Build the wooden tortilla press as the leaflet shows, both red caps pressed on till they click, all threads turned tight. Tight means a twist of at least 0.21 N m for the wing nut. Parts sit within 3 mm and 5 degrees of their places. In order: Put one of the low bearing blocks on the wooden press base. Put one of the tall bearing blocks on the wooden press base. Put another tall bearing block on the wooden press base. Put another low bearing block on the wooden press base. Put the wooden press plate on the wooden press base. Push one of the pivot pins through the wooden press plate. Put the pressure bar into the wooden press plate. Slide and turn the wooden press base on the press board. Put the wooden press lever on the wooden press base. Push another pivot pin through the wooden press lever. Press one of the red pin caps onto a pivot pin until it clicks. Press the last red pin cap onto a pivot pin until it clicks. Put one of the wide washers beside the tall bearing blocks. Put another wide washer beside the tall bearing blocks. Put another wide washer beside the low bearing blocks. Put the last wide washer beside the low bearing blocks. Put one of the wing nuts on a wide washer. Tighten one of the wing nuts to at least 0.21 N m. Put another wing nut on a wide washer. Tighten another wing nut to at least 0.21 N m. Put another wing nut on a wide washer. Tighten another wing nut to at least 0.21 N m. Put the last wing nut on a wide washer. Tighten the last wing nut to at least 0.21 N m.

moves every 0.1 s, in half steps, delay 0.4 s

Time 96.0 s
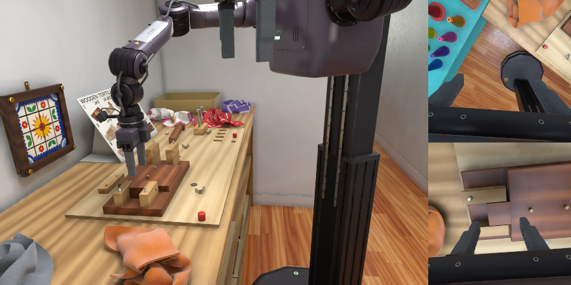C518 R441582446500600500514500599062e469482507 L511507366500600500464500593110e586427362

R501494503
hold
hold
hold
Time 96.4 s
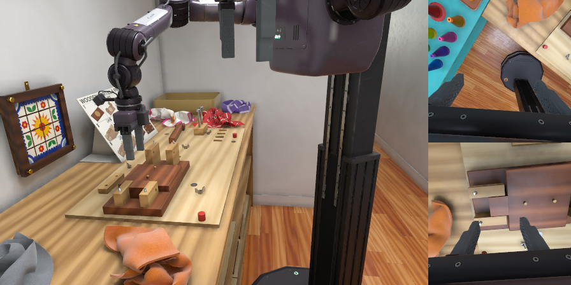C518 R441573446500600500514500599062e469475509 L510506366500600500464500593110e586426362

B498494493
B495484480
B491472465
B487462452
B484454441
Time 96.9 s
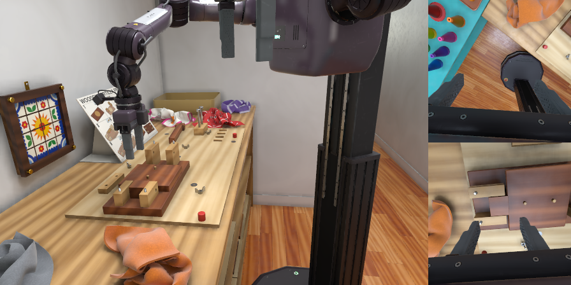C518 R441572446500600501514499599062e469474509 L511506366500600500464500593110e586426362

R503498511497500501500 B482448434
B480445430
B480444428
B480446430
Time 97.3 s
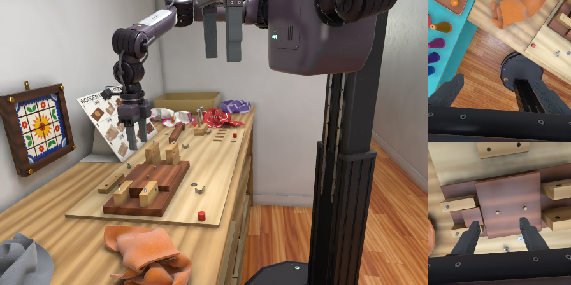C518 R439572464500600501521499598062e472474532 L502507379500600501471499596110e575426374

B481450435
B484455442
B488463452
B491473465
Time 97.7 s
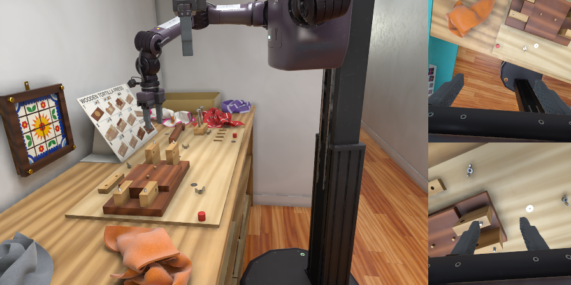C518 R441572526500600500543500590062e487474578 L483506430500600500494500600110e554426402

B494484479
hold
hold
hold
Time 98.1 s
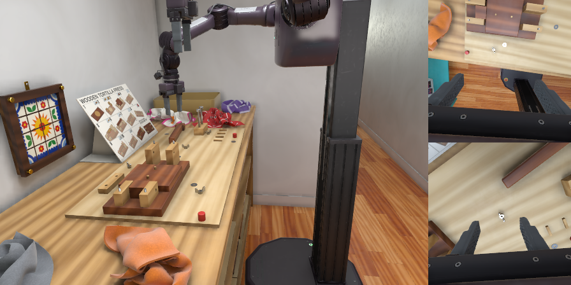C518 R451572568500600499557500582062e506474614 L477506466500600500510500599110e541426429

hold
hold
hold
hold
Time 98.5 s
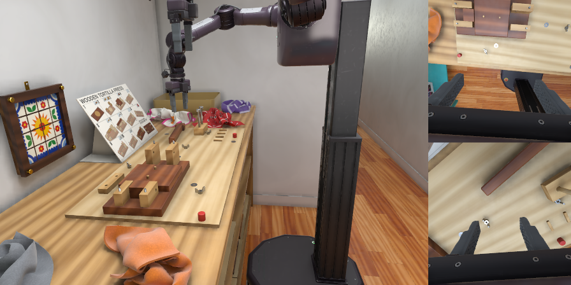C518 R456572580500600500561500579062e511475620 L476506476500600500515500599110e539426435

hold
hold
hold
R506498513498488508478
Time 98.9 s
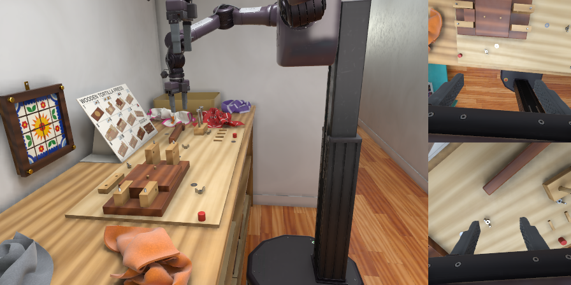C518 R456572580500600500561500579062e511475621 L476506476500600500515500599110e539426435

R512498528494476518500
R516498544492462530500
R523498552490450538500
R526496554489446540500
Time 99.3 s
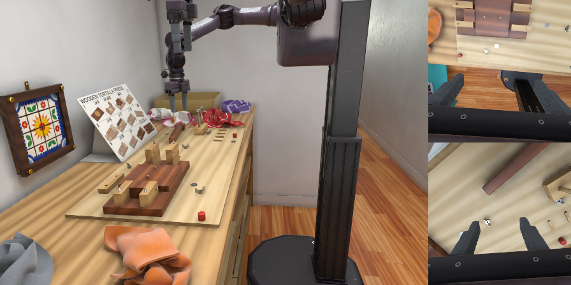C518 R456572579500600500561500579062e511475620 L476506476500600500515500599110e539426435

R524494551488444541500
R525494549489444542500
R526494547489446542500
R528494548490444541500e607530562 Le495498504
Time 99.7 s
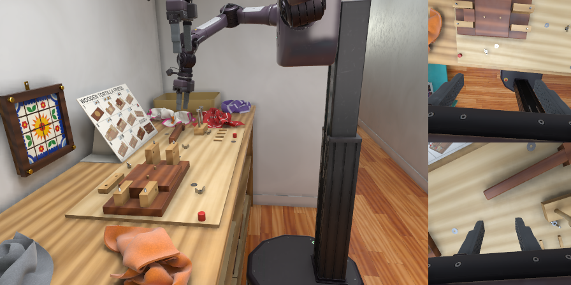C518 R458572587481598492536514592041e522472639 L476506476500600500515500599110e539426435

R528494551490444541500
R529496549488444541500e589532530
R529496549488444541500
R532500549489444542500
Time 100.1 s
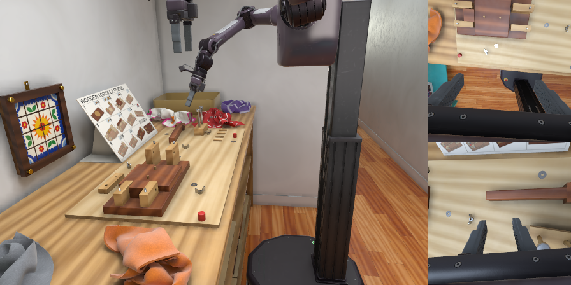C518 R463571597461589475495525597040e544474659 L476506476500600500515500599110e539426435

R533506547489444542500
R532510544491446539500
R530510540492452534500
R522508529492466526500
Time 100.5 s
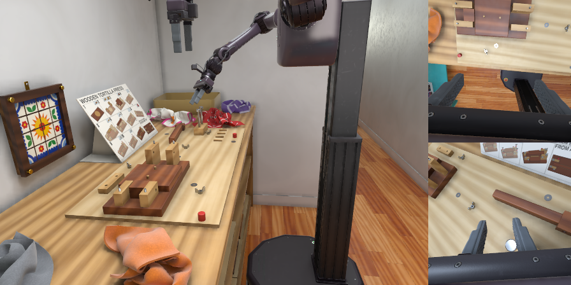C518 R470570609452569446444523579040e565481667 L476506476500600500515500599110e539426435

R516506516495478516500
R509500505
hold
R502498497500500500500
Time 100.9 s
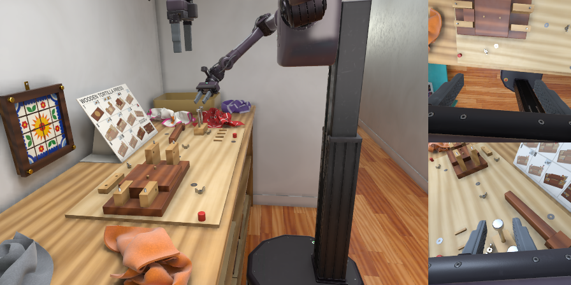C518 R476572620460551424413505549040e566483667 L476506476500600500515500599110e539426435

R502498497
hold
hold
R501498498
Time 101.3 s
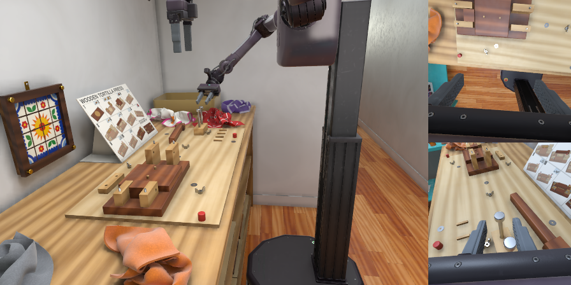C518 R478573622464547419409500541040e564485667 L476506476500600500515500599110e539426435

R499498497
hold
hold
hold
R500496493512500495500e500494500
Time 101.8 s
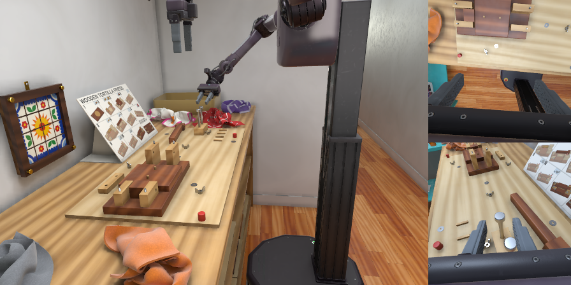C518 R478573622464547419409500541040e564485667 L476506476500600500515500599110e539426435

R498496487525500489500
R494502478528500488500e487488499
R492512470522500490500
R489522463512500495500
